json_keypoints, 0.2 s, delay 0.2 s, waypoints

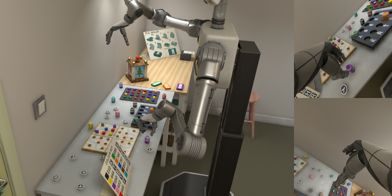R 615 -159 496, 0 0 -100, 100 0 0, 104, tips 9 -10 133, 25 112 135, 7 113 135, -11 113 131. L 356 130 79, 0 -1 -100, -94 34 0, 37, tips 14 -24 134, 26 -77 135, 7 -78 135, -11 -44 71. Base. Camera 159 1407 990, 14 -87 -47, -98 -19 4
{"right": {"points": [615.6, -158.7, 615.9, 553.5, -158.8, 496.1, 677.2, -158.7, 495.8], "thumb": [8.8, -10.0, 133.1], "index": [24.9, 112.2, 134.9], "middle": [6.5, 112.7, 135.3], "ring": [-11.4, 113.1, 131.3]}, "left": {"points": [355.9, 130.4, 198.6, 329.1, 139.2, 78.5, 383.1, 119.9, 78.7], "thumb": [14.2, -24.1, 134.1], "index": [25.6, -77.3, 135.1], "middle": [6.7, -77.8, 135.4], "ring": [-11.0, -43.8, 70.9]}, "base": [0.0, 0.0, 0.000]}

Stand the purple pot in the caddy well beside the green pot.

{"right": {"points": [615.4, -159.4, 615.7, 553.4, -159.5, 495.8, 677.1, -159.4, 495.6]}, "left": {"points": [355.9, 129.4, 194.6, 328.9, 139.6, 74.6, 383.3, 119.6, 74.6], "thumb": [14.1, -24.2, 134.1], "middle": [6.7, -78.1, 135.4], "ring": [-11.0, -44.2, 70.4]}, "base": [-0.2, -0.3, 0.000]}
